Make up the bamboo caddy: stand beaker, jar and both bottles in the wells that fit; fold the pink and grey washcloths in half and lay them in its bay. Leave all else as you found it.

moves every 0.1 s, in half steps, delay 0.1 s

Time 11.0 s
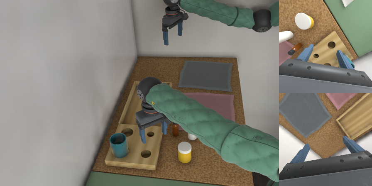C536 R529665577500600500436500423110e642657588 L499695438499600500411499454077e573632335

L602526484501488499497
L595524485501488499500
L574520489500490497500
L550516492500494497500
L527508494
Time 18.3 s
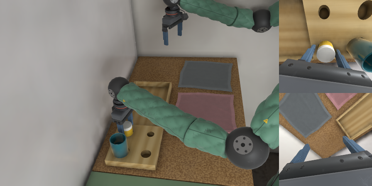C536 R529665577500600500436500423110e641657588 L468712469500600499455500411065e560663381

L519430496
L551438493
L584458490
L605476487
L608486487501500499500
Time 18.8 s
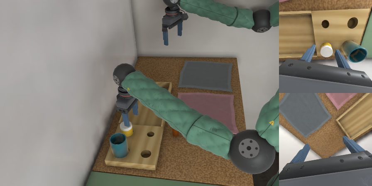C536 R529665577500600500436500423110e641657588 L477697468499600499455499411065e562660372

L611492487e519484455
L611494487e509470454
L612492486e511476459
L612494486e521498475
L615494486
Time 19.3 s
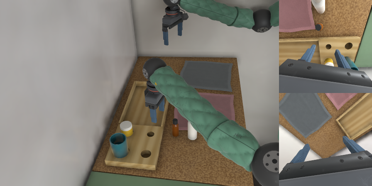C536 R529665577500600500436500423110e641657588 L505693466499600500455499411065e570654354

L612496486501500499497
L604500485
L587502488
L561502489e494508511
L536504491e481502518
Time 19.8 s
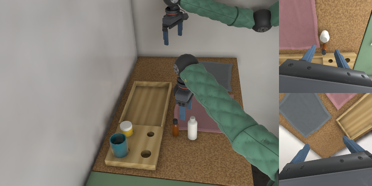C536 R529665577500600500436500423110e641657588 L532690463499600500454500411062e580651343

L516504493e475506526
hold
hold
hold
L502514496
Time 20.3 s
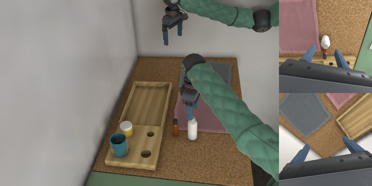C536 R529665577500600500436500423110e641657588 L536690463499600500455500411062e580647340

L502528496
L502552496
L502568496
L503572494
L502560496
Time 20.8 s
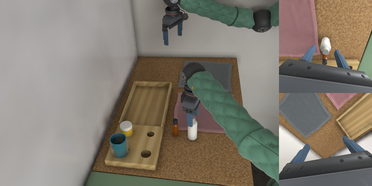C536 R529665577500600500436500423110e641657588 L537701463500600500455500411062e582650340

L502546496
L500534497
L500520497
hold
hold
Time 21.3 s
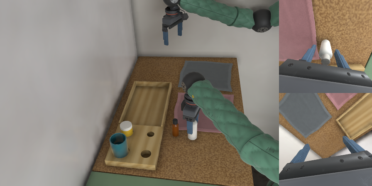C536 R529665577500600500436500423110e641657588 L537709463500600500455500411062e584654341

L502502496500500500471
hold
hold
hold
hold
L499492496
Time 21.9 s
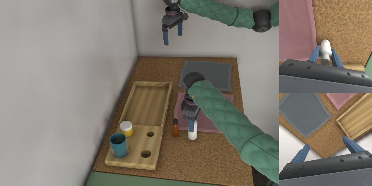C536 R529665577500600500436500423110e641657588 L537709463499600500455500411037e584654341

L499476496500500500495
L492448491
L482428487
L457422472
L435432462
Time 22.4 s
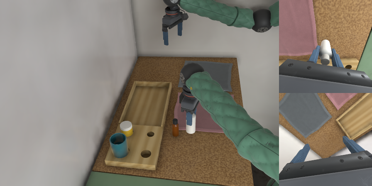C536 R529665577500600500436500423110e641657588 L534697461499600500454500411036e581649340

L415462450500498497500
L403492446
L400512445e471500524
L400516445e471502527
L401518447e469502529
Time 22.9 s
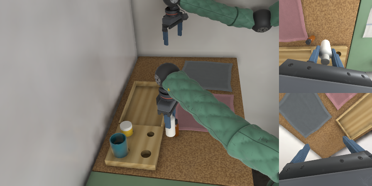C536 R529665577500600500436500423110e641657588 L513690451501600500455500411036e576640338

L401516447e466502531
L410522450
L426532459
L456536476
L481532488
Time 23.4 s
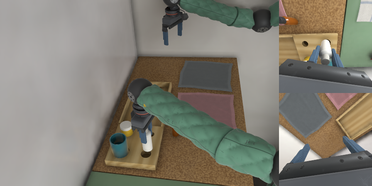C536 R529665577500600500436500423110e641657588 L489696438501600500455500411036e573640341

L499520496
hold
hold
hold
hold
L501508499
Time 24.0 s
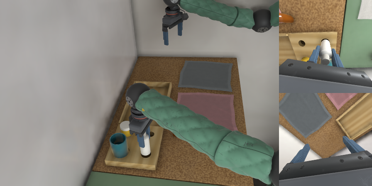C536 R529665577500600500436500423110e642657588 L488699437500600500455500411036e573641342

L503512500
L503514500
L501514499
L500514497
L500514497
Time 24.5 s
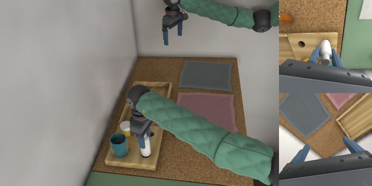C536 R529665577500600500436500423110e641657588 L488701438500600500455500411036e573642342

L500512497
L500514497
L500514497
L500514497
L500514497
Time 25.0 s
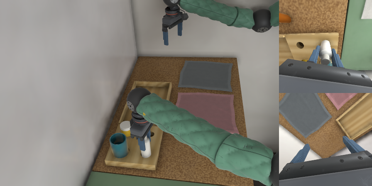C536 R529665577500600500436500423110e641657588 L488704438500600500455500411036e573643343

L500514497
L500514497
L501512499
L500508500
hold
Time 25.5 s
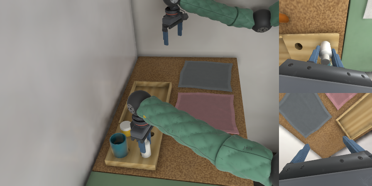C536 R529665577500600500436500423110e641657588 L488707437500600500455500411036e574645343

hold
hold
L500504497500502500516
hold
L500504497500500500500
hold
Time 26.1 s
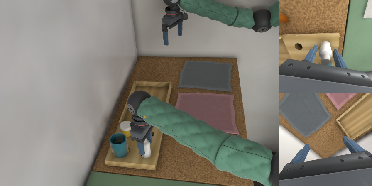C536 R529665577500600500436500423110e641657588 L488707437500600500455500411052e574645343

L501496499
L501484499
L500460497
L500434497
L512422508
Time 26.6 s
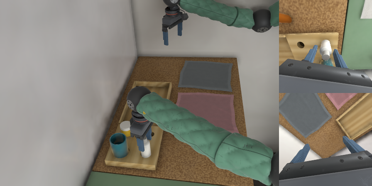C536 R529665577500600500436500423110e641657588 L488701438500600500455499411052e573643342

L533432530
L555458550
L571494565
L579520574
L582530577
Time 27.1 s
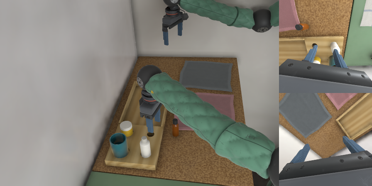C536 R529665577500600500436500423110e641657588 L500690449500600499455499411052e572640342

L575530572
L571532565
L558526553
L540518534
L522512518
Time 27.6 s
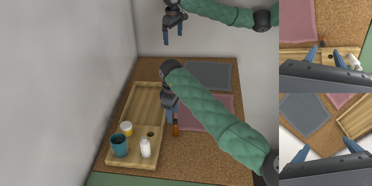C536 R529665577500600500436500423110e641657588 L518696467500600499455499411052e573651349

hold
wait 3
L502504496
hold
L502504493
hold
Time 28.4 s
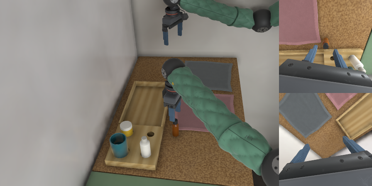C536 R529665577500600500436500423110e641657588 L520696468500600500455499411052e573652350

hold
L500504497
L500506497
L500514497
L502526496
L500548494
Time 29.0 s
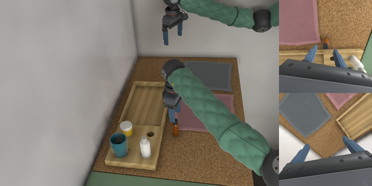C536 R529665577500600500436500423110e641657588 L520698468500600500455500411052e573653350

L500564494
L499568496
L499558496
L500546497
L503532497e500532533
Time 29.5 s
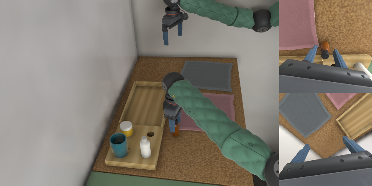C536 R529665577500600500436500423110e641657588 L519712468500600500455500411052e576657351

L502518496
hold
hold
L500502497500500500470
hold
L500504497
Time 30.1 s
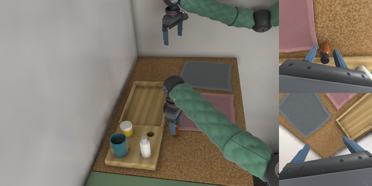C536 R529665577500600500436500423110e641657588 L520715467500600500455499411052e578659352

hold
L500504497
hold
L500502497501500499494
L500494497
L500482497
L497460497
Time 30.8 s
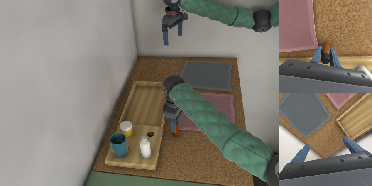C536 R529665577500600500436500423110e641657588 L519714468500600500455500411027e577659352

L487444495500500500500
L461444490
L433458486
L411476484
L406490484
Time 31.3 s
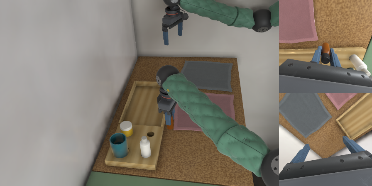C536 R529665577500600500436500423110e641657588 L512701466500600500455500411027e573654352

L416508486
L434520488
L464526490
L486524494
L500518497
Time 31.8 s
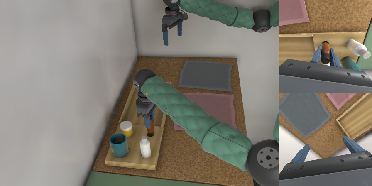C536 R529665577500600500436500423110e641657588 L493703464500600500455500411027e567654358

hold
hold
hold
hold
hold
L501508499
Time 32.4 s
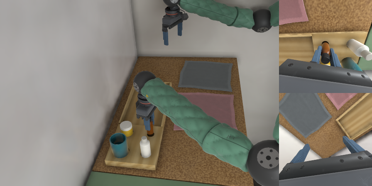C536 R529665577500600500436500423110e641657588 L493705464500600500455500411027e567654359

L501512499
L501514499
L499514499
L499514499
L500514497
